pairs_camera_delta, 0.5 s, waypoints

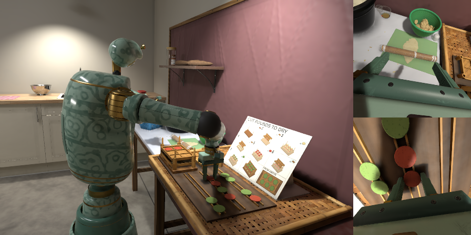R 156 280 1107, -3 98 20, -93 4 -35, 42. L -71 12 1626, 68 58 44, 40 21 -89, 110. Base. Camera 563, 3 -98 -21

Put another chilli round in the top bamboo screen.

R: position x=-25 y=-111 z=+21 grip=-1 | L: position x=+0 y=+0 z=+0 | base forward=+0 left=+0 turn_left=+0.0
